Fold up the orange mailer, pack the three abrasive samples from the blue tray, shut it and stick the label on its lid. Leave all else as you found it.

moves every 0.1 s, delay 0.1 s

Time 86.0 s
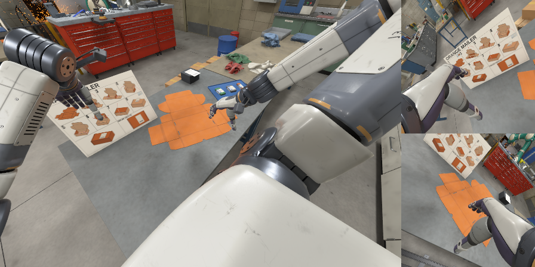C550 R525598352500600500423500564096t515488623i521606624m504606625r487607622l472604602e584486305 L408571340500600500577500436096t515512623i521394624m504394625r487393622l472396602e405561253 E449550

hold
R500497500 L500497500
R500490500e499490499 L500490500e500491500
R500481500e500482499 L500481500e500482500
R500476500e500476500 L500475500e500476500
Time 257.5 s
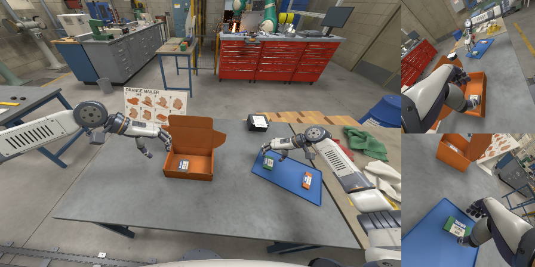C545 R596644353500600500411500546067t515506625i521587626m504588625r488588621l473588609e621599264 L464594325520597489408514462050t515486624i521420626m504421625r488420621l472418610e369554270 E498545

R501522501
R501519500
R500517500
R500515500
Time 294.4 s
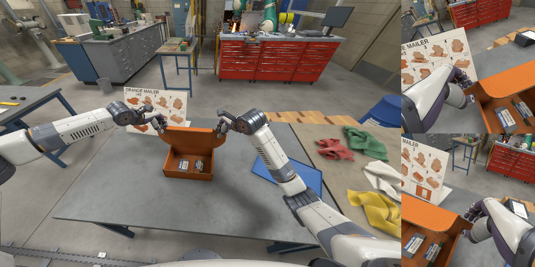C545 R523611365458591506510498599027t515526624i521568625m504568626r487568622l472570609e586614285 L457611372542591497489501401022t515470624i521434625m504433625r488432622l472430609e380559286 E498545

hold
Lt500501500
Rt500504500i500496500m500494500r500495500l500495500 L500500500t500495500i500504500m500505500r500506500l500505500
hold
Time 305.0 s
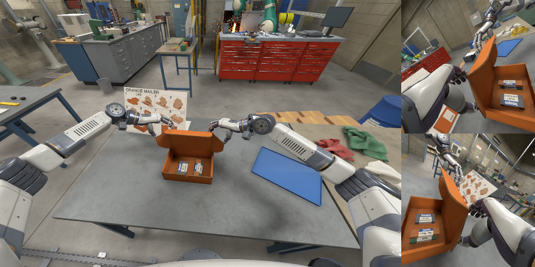C545 R520613360459591505431465563067t514506624i521587625m504587625r488588622l473588610e615589286 L459613367542591496419535454067t514494624i522413625m505412625r488412622l473414610e385575287 E498545

R487502493496512501500 L511502491496488499500
R484502493497511501500t502501500 L513501491497489499500t502499500
R483502494498510501500t503502500 L514502491498490500500t503498500
R483502496500508500500t504503500 L516502491500493500500
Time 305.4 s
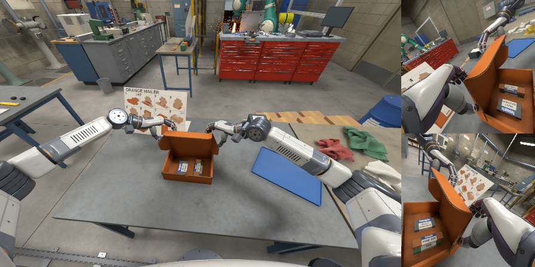C545 R515613358458591508442467575068t513504624i521587625m504587625r488588622l473588610e614591286 L463613364543590498427533440069t513496624i522413625m505412625r488412622l473414610e381574283 E498545

R484501497501505500500t504504500 L516502492501495500500t504496500
R488501497 L511502495
R494500499500501500500t504504500 Lt505496501
Rt504504501
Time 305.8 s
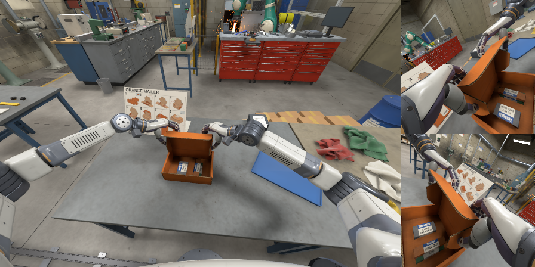C545 R510614357459591511447467578067t514505624i521587625m504587625r488588622l473588609e610595287 L467614361542591501431533436067t514494624i522413625m505412625r488412622l473414610e380572282 E498545

L501500499
Rt504503501
Lt504498500
Rt504503500
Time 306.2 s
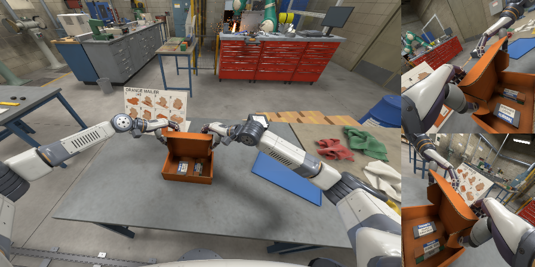C545 R510614357459591511447467578066t514507624i521587625m504587625r488588622l473588609e610595287 L467614361542591501431533436066t515493625i522413625m505412625r488412622l473414610e380572282 E498545

R499502495503500500500 L500502495503500499500
R498505487509499499500 L499505488508501499500
R498507480513498499500 L498508481513501499500
R498509478515498498500t503501500 L498509478515502499500t503499500
R498511480515498498500 L498510480515502499500t502499500
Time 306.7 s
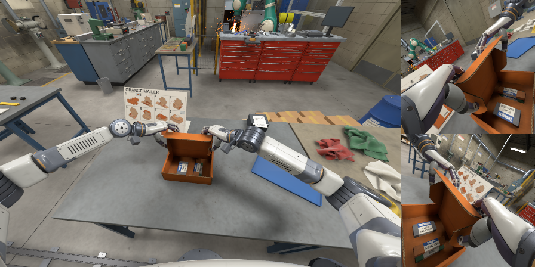C545 R509615353460590519446460574065t516508624i521587625m504587625r488588622l473588609e611597283 L467616358543590509431540440065t516493624i522412625m505412625r488412622l473414610e377574277 E498545

R497513482515498498500 L498512482515502498500i499501500
R498514483515498498500t502500500 L499514483515502498500t501500500
R498515484515498498500t501500501i500499501 L498515483515502499500
R499516485515498497500t500500501 L498516485515502499500t500499500
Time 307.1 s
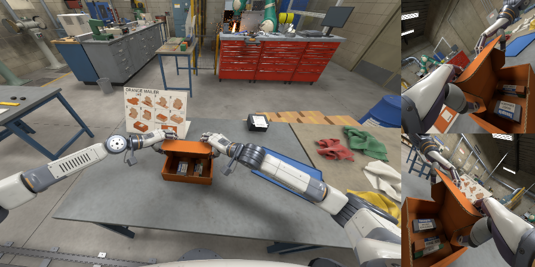C545 R509619347461585536443447563065t517508624i521588625m504587625r488588622l473588609e612604273 L466619351546585526430553452066t517493624i521412625m505412625r488412622l473414610e373580267 E498545

R499518486515499497500 L498518486515501499500t500499500
R499518487515499498500t499501500i500499500r500496500l500499500 L498519488515501499500t499500500i501502500
R499520488515499498500t499508500i500496500m500498500r500495500l500497500 L498519488515501499500
R500516491512499498500t500515499i500493500m500496500l499497500 L498516492512501499500e513532473
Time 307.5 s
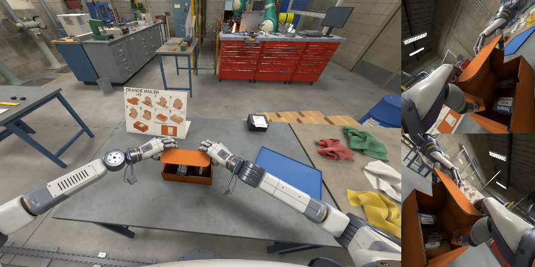C545 R508625341463577552440438550067t516506625i521589626m504587625r488587622l473588610e611612261 L466625346547577542430562465066t516494624i520412625m505412625r488412622l473414610e374591256 E498545

R501510496507500498500t501521498i500489500m500494500l499500499 L498510496
R501504500t501514499i500490500m500497500l499502498 L499504500502500500500i500503501
Rt501507499i500490500m500495500r500494500l499498498
Rt500502500m500495500r500492500l499495498 Lt500498501
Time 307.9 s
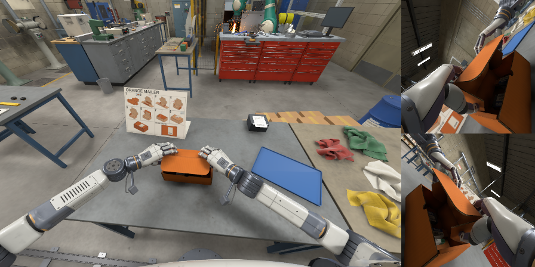C545 R508629339464571560438434542050t516519624i521586626m504582625r488583622l473582611e609616254 L465629344548572550430566473068t515495624i521412625m505412625r488412622l473414610e377599249 E498545

Rt499500500
R501499498t499500500i500496500m500499500r500498500l500499500 L500501501500499499500t500500501i500499500m499497500r500497500l499494498
R506490491t500501500i500499500m500502500r500503500l500502500 L497503502498497498500i500498500
R511479482t501501500i500502500m500504500r500506500l501504501 L495505503495494496500t500501500i500497500
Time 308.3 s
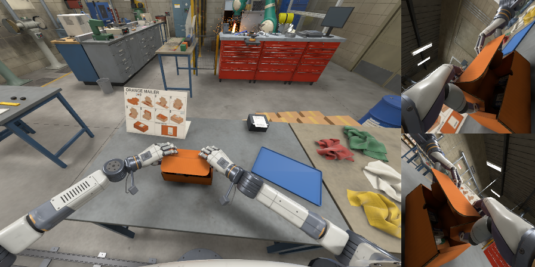C545 R509629339465572560438434542049t516517625i520584626m504578625r488576622l472578609e609616254 L465629344548572550430566472068t515495625i521413626m504412625r488412622l473413610e378599249 E498545

R516469474t501499500i500505500m500506500r500508500 L494506503494492495500i500499500m500501500r500504500l499500500
R515465471t501495500i500507500m500507500r500508500l500506501 L495507502495493495500t501494500i500505500m500504500r500506500l499503500
R510466473497500500500t500487500i500508500m500509500r500509500l500509499e521480498 L496505501497495497500t501486500i500511500m500506500
R499471479494501499500t499488500i501502500m500506500r500507500l500508498e511487512 Lt502482500i500514500m500506500l500500499
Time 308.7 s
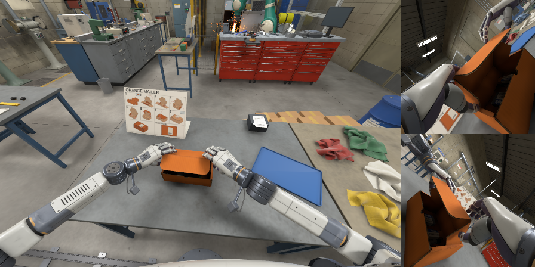C545 R514618330464572560438434542056t516516625i520588626m504584625r488584622l473583610e616610249 L463631345548572550437568462071t514495625i521409626m504411625r488413622l473413610e378600247 E498545

R481482491488502498500l500505498e488503532 Lt501490500i500509500m500503500
R465491501484502497500l500503499e464518548 Lt501496499i500510499m500505499r500505500l499502498
R454496506481502497500 Li500510500m500506500r500509500l499505498
R453499507481501496500 Lt500500499i500509500m500505500
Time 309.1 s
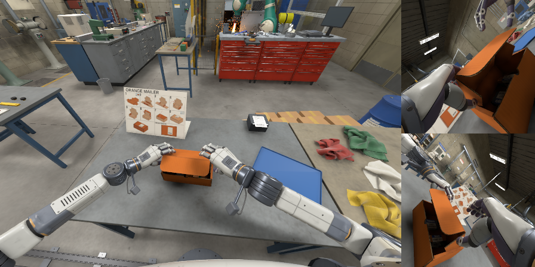C545 R508610325467580550438442553071t515504625i521591626m504590625r488591622l473589609e613610260 L462632345548572550439568460054t515484625i521413626m504417625r488416622l473417611e378600247 E498545

R460503507485501497500 Lt501501500i500507500m500502500
R472509506490501500500 Lt501502500i500506500
R487514504498501504500 Lt501502500i500505500m500499500
R498515503505501507500 Lt501502500
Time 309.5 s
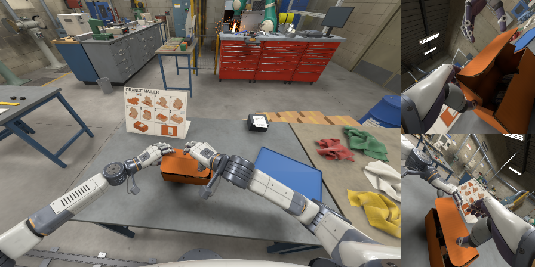C545 R493612327471590533437456564072t515504625i521590626m504590625r488591622l473592608e594617275 L463632345548572550439568460053t514486624i521415626m504421625r488424622l473422609e378600247 E498545

R503513502509500509500 Lt501502500m500499500
R505512503510500510500 Li499503500
R504513505509500509500 Lt502501500
R503515508507500506500
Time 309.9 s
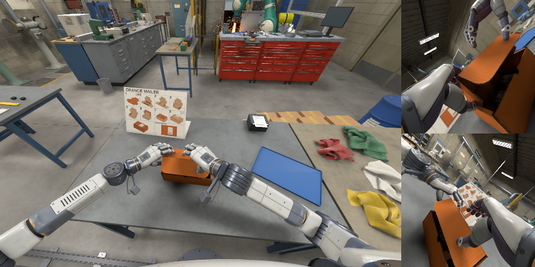C545 R492617328461583540443444560072t516503625i521590626m504590625r488591622l473592608e597620265 L462632345548572550439568460055t514489624i521417626m504420625r488424622l473422609e378600247 E498545

R502516511503500501500t499500499
R501517513499500498500 Lt501499500i501501500
R500517513495500496500
R499516511494500494500t497500500
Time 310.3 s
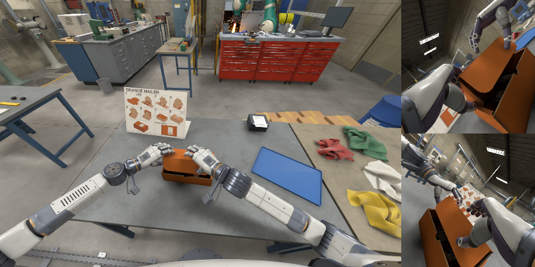C545 R493622332458580544445440558072t517503624i521590626m504590625r488591622l473592608e598621262 L462632345548572550439568460056t515490624i521418626m504420625r488424622l473422609e378600247 E498545

R499515507495500494500
R498514503495500494500 Lt501500500
R498513501494500494500t496502500
R498512501492500493500 Lt500504500i500494500m500492500r500489500l500491501
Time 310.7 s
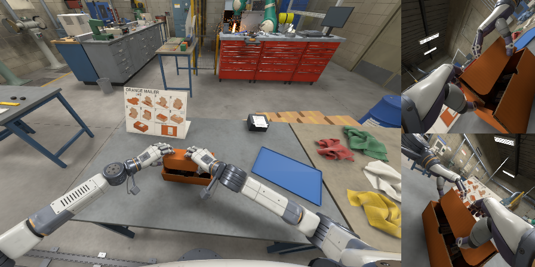C545 R493628334465586537441449562073t517502624i521591626m504590625r488591622l473592608e597620266 L462632345548572550439568460056t515490624i521418626m504420625r488424622l473422609e378600247 E498545

R497513499491500491500t495502501i500498500 Lt500508500i500491500m500489500r500485500l500488500
R497512499491499491500i500496500e493494519 Lt500508500r500488500
R498508499494499494500t495503501i500495500e496495514 Lt500506500r500494499
Rt497505500i500498500m500499500r500495500l500496501 Lt501505500l500497499
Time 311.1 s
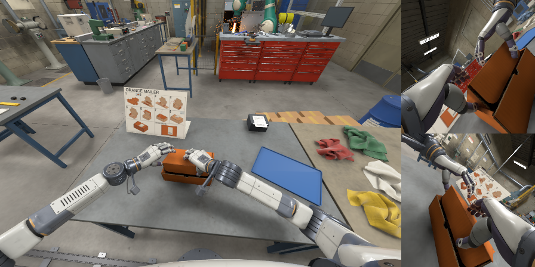C545 R492633333474592528437462567076t516501625i521593625m504590625r488591622l473592608e594619272 L462631345548572550439568460068t514494624i521411626m504411625r488411622l472411609e378600247 E498545

R500503501t499510500i500496501m500498500 Lt501505500
Rt500509500 Lr500499500
Lt501506499
Rt499505500 Lt501509499i500497500m500498500r500497500l500497499
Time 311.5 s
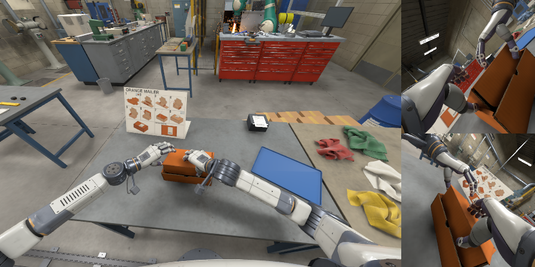C545 R492633333475593526436464568073t516503625i521592625m504589625r488586622l473588609e594618274 L462631345548572550439568460070t515495625i521410626m504410625r488410621l472408608e377600247 E498545

R498503498497500496500t499502500i500498500
R497504492493500492500t499499500i500501500m500501500r500501500 Lt501510499
R495505487491500491500t499498500i500502500m500502500r500502500l500501500 Lt501510499
R495506485491499492500t498498500 Lt501510499
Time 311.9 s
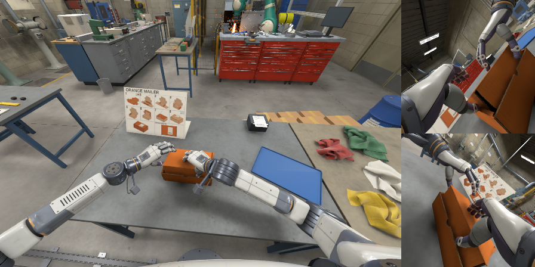C545 R491634332479595522435469569073t518503625i520593625m504590625r488586622l473588609e592618275 L462631345548572550439568460074t515496625i521407626m504408625r488407621l472405607e377600247 E498545

R495509487492499493500t500499500l500501500 Lt501511499
R496512491493500493500l500501500
R497514495495500494500 L497500498t501511498
R498513498i500499500 L494495494t502512498
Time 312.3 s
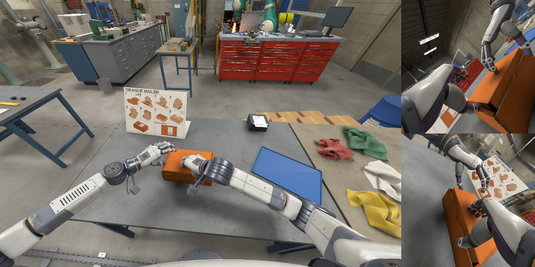C545 R490636327487598513432482571077t516502625i521595625m504592625r488588622l473590609e588618278 L462631345548572550439568460074t515497625i521407626m504408625r488407621l472405607e377600247 E498545

R500509500498500499500m501498500 L490487489t501507499
R500505500 L486478485t500496501
L482471481t499492501
L478466477
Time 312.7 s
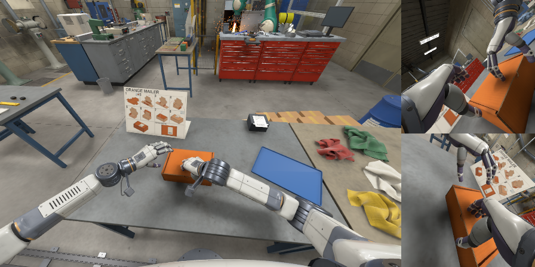C545 R490640326491599509432487572076t516502625i521594625m504592625r488588622l473590609e587619278 L459626341548572550439568460084t516507623i521407626m504408625r488407621l472405607e374595243 E498545

Rm501498501 L475464475e480463473
L475464474e484465470
Rm501498501 L483473481e490476477
L493487491
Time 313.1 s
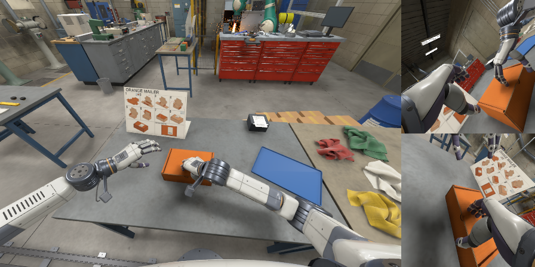C545 R490641326491599509432487572076t517502625i521594625m504591625r488588622l473590609e587619278 L451614333548572550439568460077t515500624i521407626m504408625r488407621l472405607e366582233 E498545

hold
hold
hold
Rm500498500
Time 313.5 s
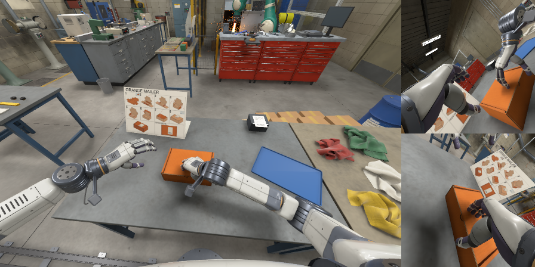C545 R490640326491599509432487572076t516502625i521594625m505591625r488588622l473590609e587619278 L447609330548572550439568460077t515500624i521407626m504408625r488407621l472405607e365579230 E498545

Rt498502500i500497500m500496500r500498500l500498500
R500497500t498511500i500488500m499487500r500488500l500489500
R501490500t499511500i500488500m499488500l500489500
R501481500t500511500i500488500m500488500r500488500l500489500
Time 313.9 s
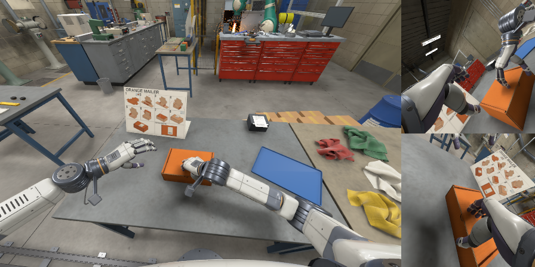C545 R490640326491599509432487572070t515504625i521590625m504588625r488585622l473586609e587618278 L448609330548572550439568460077t515500624i521407626m504408625r488407621l472405607e365579230 E498545

R500474500t500510500i500488500m500488500r500489500l500489500
R499466500t500510500i500488500m500488500r500495500l500495500
R500459501t500510500i500489500m500495500r500495500l500496500
R513468509502502500500t500504500i500495500m500496500l500498500
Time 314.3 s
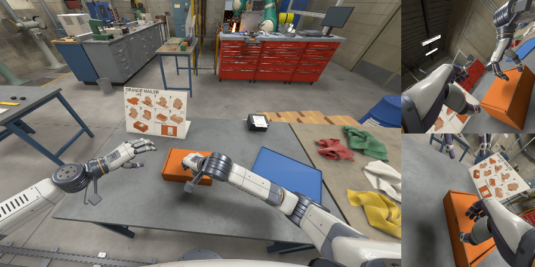C545 R490631326491599509432488572039t515518625i521573625m504571625r488570622l473572609e585617282 L447609330548572550439568460077t515500624i521407626m504408625r488407621l472405607e365579230 E498545

R532488521505507501500t500504500i500497500
R547504529508510502500t500503499m500498500e541492481
R551508531509511503500t500502500e543492476 L501500500
R551508531509511503500t500502500e540491474
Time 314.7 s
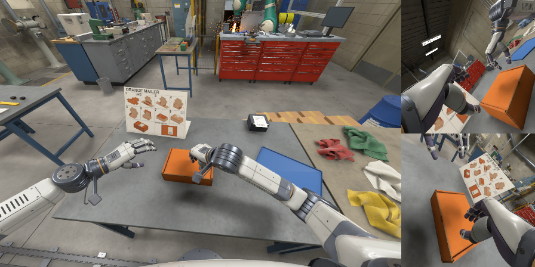C545 R498623331491599514436484575029t515523625i521568625m504568625r488568622l473570609e593613282 L448609330548572550439568460077t515500624i521407626m504408625r488407621l472405607e365579230 E498545

R550508532509512503500e535492474
R550508532509512503500
R550508532509511503500
R549508532509511503500
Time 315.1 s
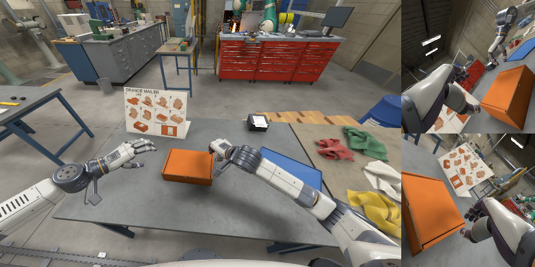C545 R520627345490595529451470582026t515526625i521567625m504568625r488568622l473570609e607610272 L447609330548572550439568460077t515500624i521407626m504408625r488407621l472405607e365580230 E498545

R550508532509511503500
R549509531509511503500
R549508531509511502500
R549508531508512502500
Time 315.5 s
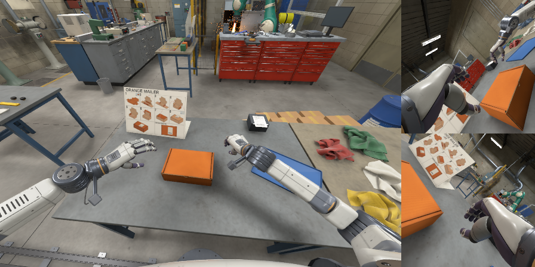C545 R540629358491591541465459584026t515526625i521567625m504568625r488568622l473570609e614607263 L447609330548572550439568460077t515500624i521407626m504408625r488407621l472405607e365580230 E498545

R549508532508512503500
R549509532509511503500
R549509532509511503500
R549508532509512502500e490511496
